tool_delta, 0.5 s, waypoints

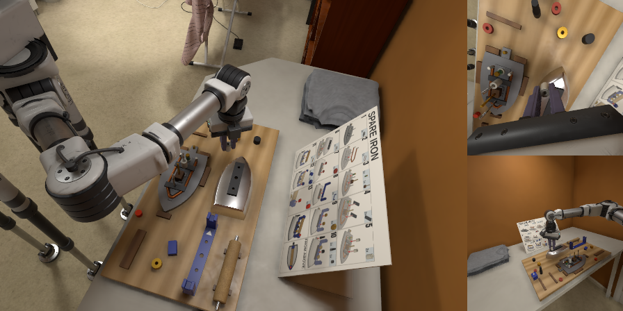R 31 627 503, 1 100 0, 95 -1 30, 17. Base. Camera 752, 6 80 60, 100 -7 0

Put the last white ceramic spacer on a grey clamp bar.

R452330484501500566492 B500500500
